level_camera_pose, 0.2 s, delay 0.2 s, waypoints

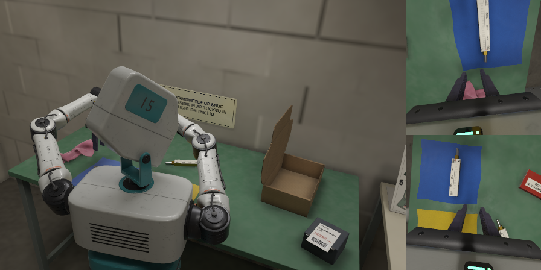R -215 802 1295, -24 96 12, 45 0 89, 39. L -447 801 1365, -10 99 4, -38 0 -93, 41. Camera 901, 2 47 88, 100 -5 0
R446701574476596512545500589039 L388700591490599504462500407041

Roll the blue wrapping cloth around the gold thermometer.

R440701573475596511540500592039 L390700592490599503468500405041
